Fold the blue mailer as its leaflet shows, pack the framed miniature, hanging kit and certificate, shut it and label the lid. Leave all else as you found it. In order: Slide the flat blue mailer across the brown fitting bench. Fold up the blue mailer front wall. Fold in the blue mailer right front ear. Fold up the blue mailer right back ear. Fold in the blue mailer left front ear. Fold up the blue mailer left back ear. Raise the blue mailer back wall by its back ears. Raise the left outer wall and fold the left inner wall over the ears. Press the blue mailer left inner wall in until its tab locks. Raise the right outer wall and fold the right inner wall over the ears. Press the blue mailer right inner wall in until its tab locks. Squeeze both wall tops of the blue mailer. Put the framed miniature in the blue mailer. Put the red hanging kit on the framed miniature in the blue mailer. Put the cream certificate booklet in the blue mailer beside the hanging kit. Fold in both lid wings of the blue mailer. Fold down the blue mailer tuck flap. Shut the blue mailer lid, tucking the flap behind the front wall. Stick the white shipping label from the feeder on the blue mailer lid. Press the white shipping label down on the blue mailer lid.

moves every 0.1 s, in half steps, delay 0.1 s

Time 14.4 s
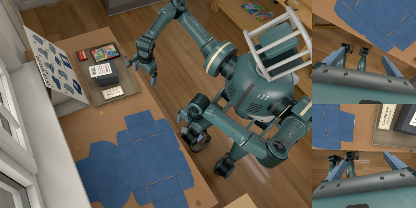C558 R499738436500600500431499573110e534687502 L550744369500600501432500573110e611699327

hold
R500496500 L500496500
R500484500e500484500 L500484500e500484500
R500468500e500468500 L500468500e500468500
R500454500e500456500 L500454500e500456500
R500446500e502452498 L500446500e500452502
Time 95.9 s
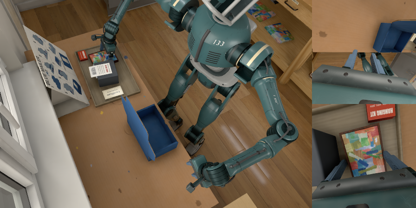C558 R439782505474596494457494590110e490698567 L550750329479591537457458580040e626699346

R497496507
R494498509
R494500509
R495504507
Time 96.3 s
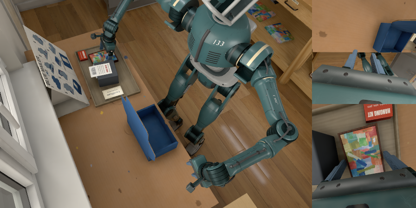C558 R439781507474596493457495590110e491698568 L550750329479591537457458580040e626699346

R498510506498500499500
R499516504495500496500
R499524504491498494500
R497520501493498495493
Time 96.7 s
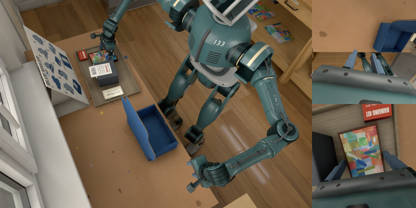C558 R438783508475597491457497590110e492698568 L551750329479591537457458580040e626699346

R499514502
hold
hold
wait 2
R490454494 L489502511498512506540
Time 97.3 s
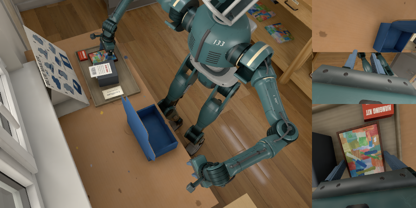C558 R438784508477597489456500590109e492698568 L551750329479591537457458580040e626699346

R481402488500498500500 L480502522495526513540
R492378477499490502500 L476504527493532517540
R516394465500480500500 L479504526493532517540
R542434441500460500500 L478504528493532517536
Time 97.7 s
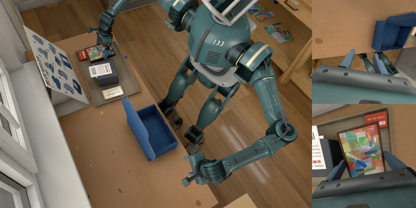C558 R436771506477597489455500589109e494698570 L548750332478590537469457585053e626700346

R562474419500442500500 L476504527493532517500
R573498408500432500500 L476504527494532515500
R574502404500430500500 L477504525494530515500
R577502403498432499500 L479504526493530517500
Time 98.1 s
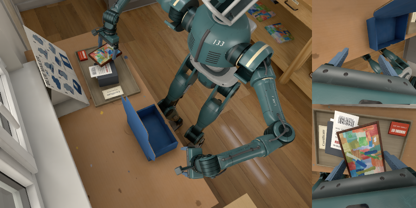C558 R447760491483597481425500566109e491697567 L543751338476589539498460591094e624701346

R576500405498432499500 L479504526493532517500
R576500405500432500500 L478504528493532517500e487504499
R574500404500432500500 L476504527493530517500e487502499
R573500406498432499500e439480416 L477504525496530516500e489502500
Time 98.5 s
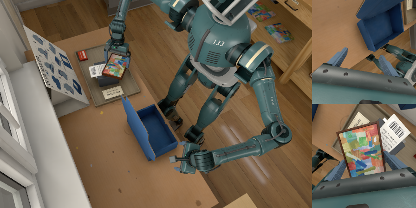C558 R463760470494597475402500521109e480694557 L538752344475588540524465591094e622703346

R576500405498430499500 L479504526494532515500
R572500404498432499500 L477502525493532517500
R570502403500438500500 L479504526493530517500
R565502394500456500500e461488369 L479504526493530517500
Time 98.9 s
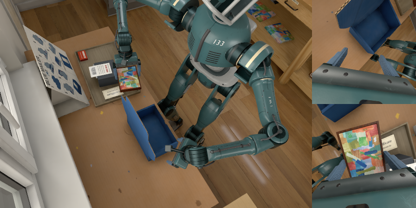C558 R479760450507597476404500471109e467691537 L533752349474587542547473584094e620704346

R562504385500478500500e473488356 L478504528493532517500
R556504378e487492353 L476502527493532517500
R553504377498500499500e500498363 L477502525494530515500
R552506374e513508363 L476504527494530515500
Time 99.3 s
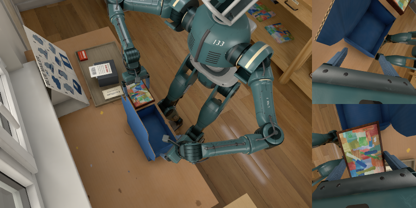C558 R490761430512597478412500452109e461689507 L529753354473586544566483573094e616706347

R552508372e527510366 L479506526494532515500
R552510372e538512369 L479504526493532517500e478508502
R548514383e545516385 L482506525494528515500
R529504426 L485498516497518512500
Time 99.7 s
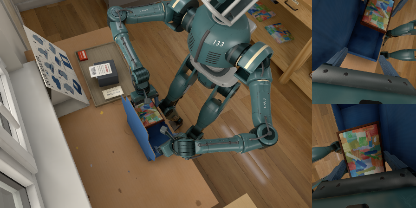C558 R503764400513597478413500452109e466691478 L524754360474585547584495555094e612708347

R509504471 L495502507
L500498500500500500500
hold
L500500500
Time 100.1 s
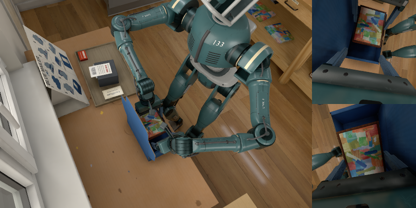C558 R507764390512597477412500452109e471692469 L522754362474584548588500548094e611709347

hold
L500498500
R499498504
hold
hold
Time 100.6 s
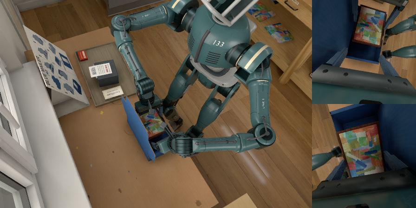C558 R507764391512597477412500452109e470692469 L522754362474584548588500548094e611709347

R498500499
hold
R499518497
R500546494
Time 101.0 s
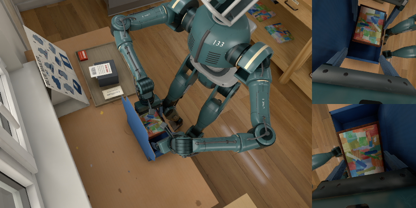C558 R506764391512597477412500452109e470692470 L522754362474584548588500548094e611709347

R499570491 L496520511
R500576496 L486552531
R501566498 L477578547e479532511
R500550500 L473586554e473532513
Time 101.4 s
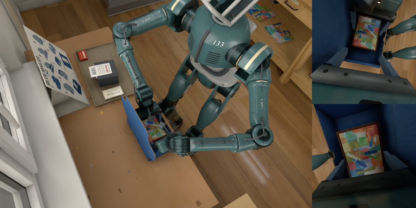C558 R506779390512597478412500452109e472699467 L520761366474584548588500548094e610711348

R500532500500500500510 L474582550
R500516500 L478578545
L481562538
L487546527
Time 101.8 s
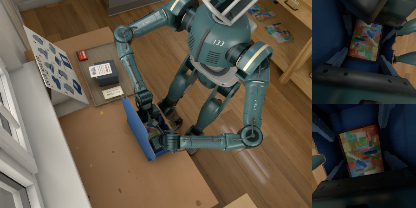C558 R506784389512597477412500452110e473703466 L515777377474584548588500548094e604718351

L492526514
hold
L499508504
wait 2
R499486502
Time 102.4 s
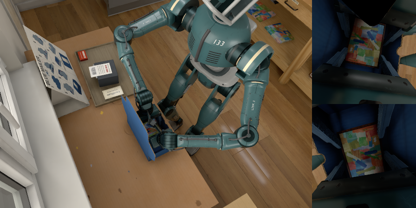C558 R506784389512597477412500452110e473703466 L514781379474584548588500548094e602721352

R498472506
R498462506
R497456507500500500490 L503508499498500499460
R492426514500500500460e486454520 L511486483498500499460
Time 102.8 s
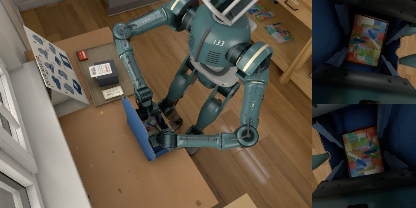C558 R506779390512597477412500452110e472701468 L514781379474584548588499548094e601721352

R485398526500502500460e479436537 L517450468499500502460e512488492
R474410561503514499460e470440566 L521426459499500502460e529462481
R462446597507530498460e467456590 L524426460500500500465
R452478617508538497466 L523426458
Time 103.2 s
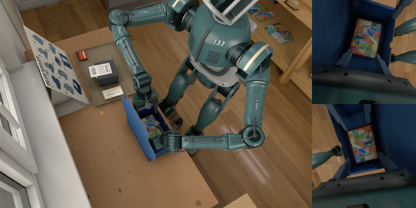C558 R503762397511597477410500456082e467690476 L517773374474584548588500548066e605717351

R451492625508540497500 L523426458
R450500627508542497500 L526430456
R447502625510542497500e493492628 L527434453
R434504618510542497500 L529440449502500501500
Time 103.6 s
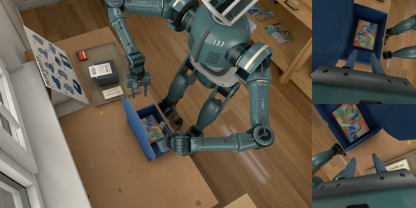C558 R492759425506598479401504487048e462687501 L523756364474584548588500548040e610710348

R423504609510542497500 L533444444
R409506602510542497500 L535446443504500501500
R403506593508542497500 L533448442e517474496
R398504589508542497500 L524452439502500501500e503472497
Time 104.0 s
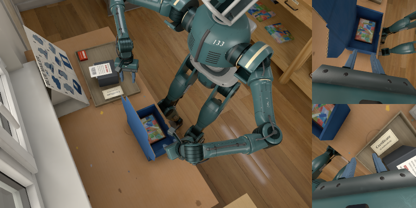C558 R475759447503599483402506517048e464688527 L529744352473583549588500548040e615705347

R397504588507542498500 L510454435502500501500
R397504588509540499500 L479468438504500501500
R398504589509540499500 L452482442
R400502585507540498500 L434494450502500501500
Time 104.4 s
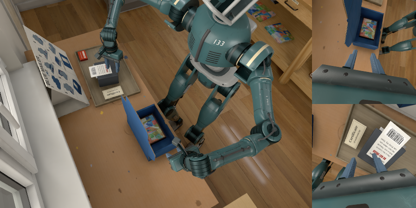C558 R454760466500599488411506546048e470690543 L529736339472581551588500548040e611700346

R403504584507540498500 L432500458
R402504586507540498500 L454502475
R399502587507540498500
R401502588507540498500e497494497 Le498500499
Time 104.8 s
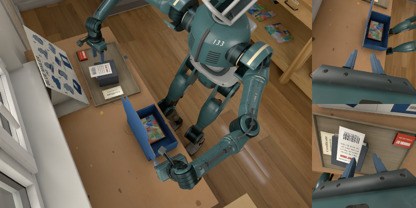C558 R435761482499600492426505567048e474692550 L518735332472581552588499548040e591697350

R399502587509540499500 L501502498499500502500
R398508585509542499500
R406522581508542497500
R432560557505528498500
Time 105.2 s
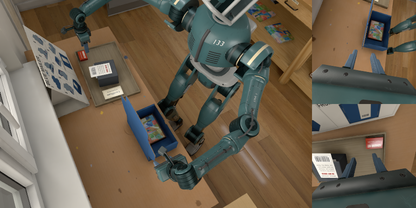C558 R415761501500600498449502586048e473692548 L518735331472581552588500548040e591698350

R463598528
R488582508501502503500
R497534501
hold
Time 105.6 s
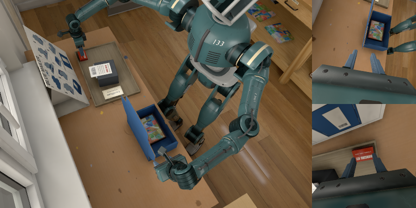C558 R405777509500600500461500592048e469695540 L518736331472581551588500548040e591698350

R501500498
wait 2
R501500498
hold
R501500498
hold
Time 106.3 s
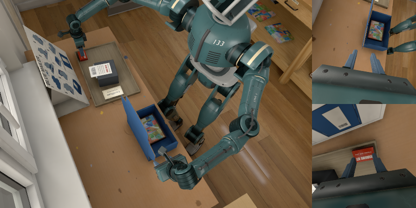C558 R405777509500600500461500592048e469696540 L518736331472581552588500548040e591698350

hold
hold
R500514500
R500526500
R500530500
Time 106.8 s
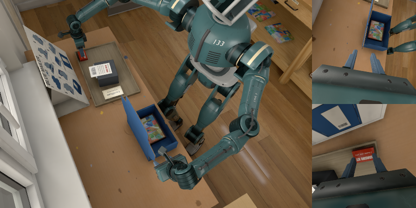C558 R405777509500600500461500592048e469696540 L518736331472581552588500548040e591698350

R498526499500502500500e494502487
R504516491
R507506481
R510506474
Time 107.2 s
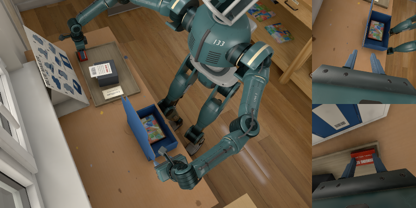C558 R406782508500600500462500592048e468697537 L518735331472581552588500548040e591698350

R512506475
R512506475
R511504478
R508494486
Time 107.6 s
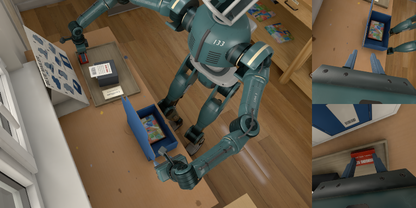C558 R408782503499600500462499592049e467696537 L518736331472581552588500548040e591698350

R503484493498500499512
R500480500
R499482504500500500521
R498484506
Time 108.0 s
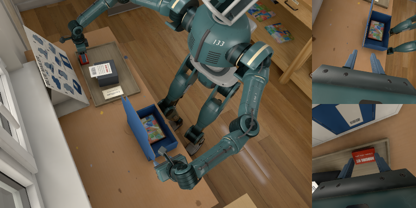C558 R408780501500600500462500592061e468696538 L518736331472581552588500548040e591698350

R498484506500500500517
R498486506
R498486506
hold
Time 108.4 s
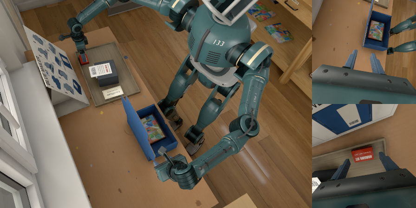C558 R408776503500600500462500592086e468695539 L518735331472581551588500548040e591698350

hold
R500500500
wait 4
R499500502
hold
hold
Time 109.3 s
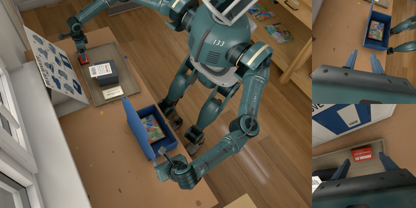C558 R408775503500600500462500592086e468694539 L518736331472581552588500548040e591698350

hold
R502522494500498500508
R504544491
R501550492
R500540496
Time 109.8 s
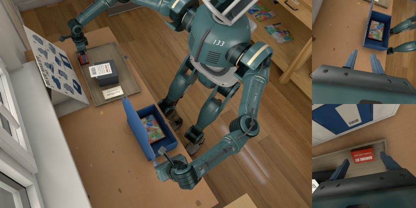C558 R408780502500600500461500592094e468696538 L518736331472581551588500548040e591698350

R501522498
hold
hold
R500500500500500500472
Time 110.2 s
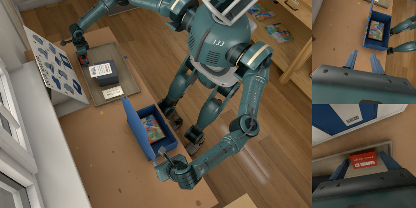C558 R408785502500600500461500592094e467698536 L518736331472581551588500548040e591698350

hold
hold
hold
hold
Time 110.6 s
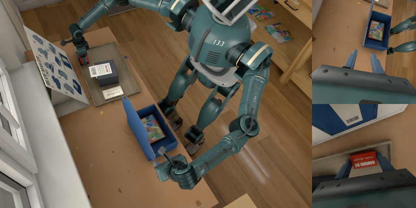C558 R408785502500600500461500592072e467698536 L518736331472581552588500548040e591698350

hold
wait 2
R500444500e504476517
R503390497e514462531
R524372482e519462540
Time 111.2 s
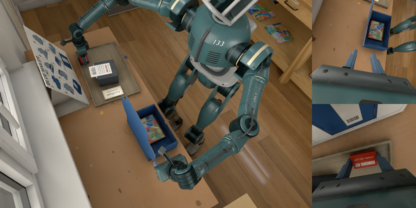C558 R408782502500600500461500592069e467696537 L518736331472581552588500548040e591698350

R551396462501498498500
R578438438501496498500
R598476425500496500500
R610496416500496500500
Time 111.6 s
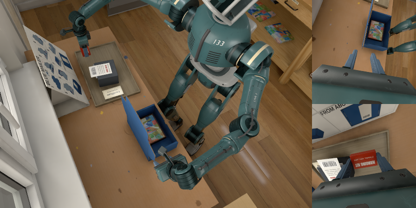C558 R417760494500600500460500592069e471690545 L518736331472581552588500548040e591698350

R610500416501496498500
R609502414501496498500e488486476
R611502415501496498500
R611500415
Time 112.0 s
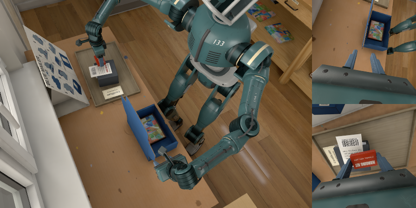C558 R440760477499600500457500590069e471690543 L518736331472581552588500548040e591698350

R611502415499496497500
R609500414499496497500e474484425
R608502416501496498500
R607500413500496500500
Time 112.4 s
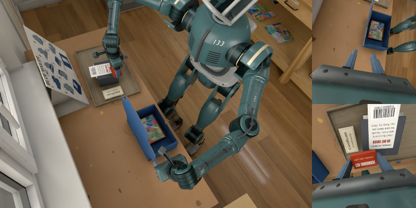C558 R463760459500600500455500589069e465687531 L518736332472581551588500548040e591698350

R602502411498496499500
R593504401e491490376
R581506392501498498500e501492361
R570506381e513500357
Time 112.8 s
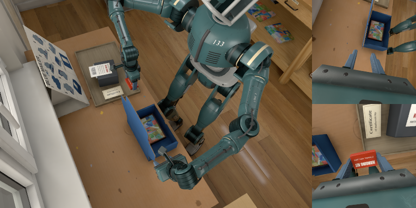C558 R484761439500600500453500588069e462685508 L518735332472581551588500548040e591698350

R563508377e525508364 L500500500
R560510375498500499500e538514371
R558510374e548518377
R555510376e559518383
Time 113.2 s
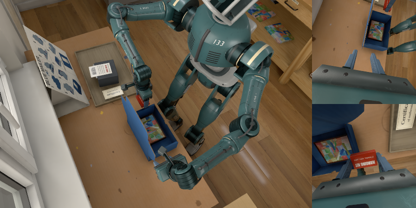C558 R498762414500600501452499588069e467686478 L518736332472581551588500548040e591698350

R553510375e569520390
R552512372
R546512383
R528510427
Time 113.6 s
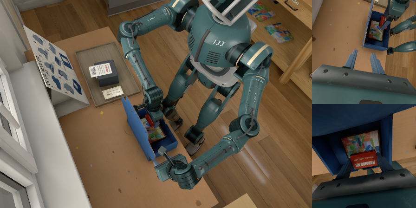C558 R510765388500600501452499588069e482690454 L518735331472581551588500548040e591698350

R507502471
R493500495
hold
hold
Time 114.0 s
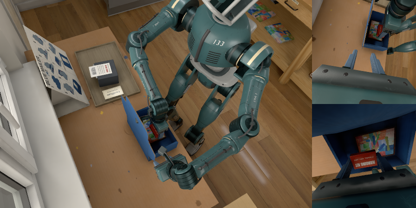C558 R514766378500600500452500588069e489693447 L518735332472581551588500548040e591698350

hold
hold
hold
R497500501
hold
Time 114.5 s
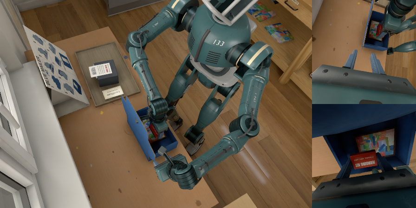C558 R514766378500600500452500588069e489694447 L518735332472581552588500548040e591698350

hold
hold
R500526500
R500552500
R500564500
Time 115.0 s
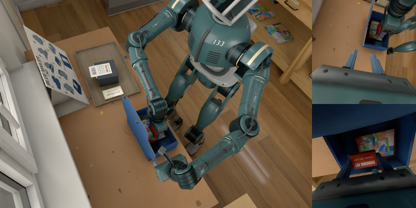C558 R513766378500600500452500588069e489695447 L518735332472581552588500548040e591698350

R500558500e508528497
R502546501e508522497
R500530500500500500508e504516500
R500516500e505506498
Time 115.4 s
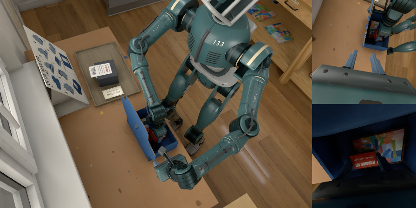C558 R514780378500600500452500588069e491701446 L518736331472581552588500548040e591698350

hold
hold
hold
hold
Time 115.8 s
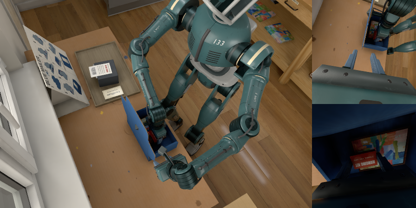C558 R514782378500600500452500588071e491702446 L518735332472581551588500548040e591697350

hold
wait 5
R500462500
R499422504500500500533
R489396523500496500500
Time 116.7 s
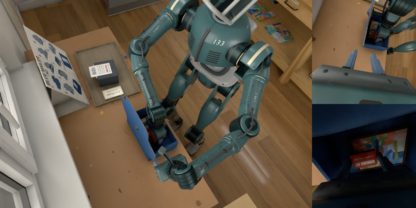C558 R514781378500600500452500588077e491701446 L518735331472581552588500548040e591697350

R476400551500486500500e449430547
R458434585501466503500
R449472613503446503500
R445496624503436503500
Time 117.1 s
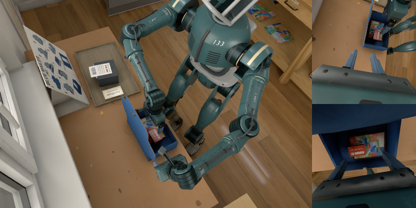C558 R510761385499600499446500584104e481688455 L518736331472581552588500548040e591698350

R443500628502434505500e436480613
R443500628502434505500
R441502627502434505500
R435504623503434503500
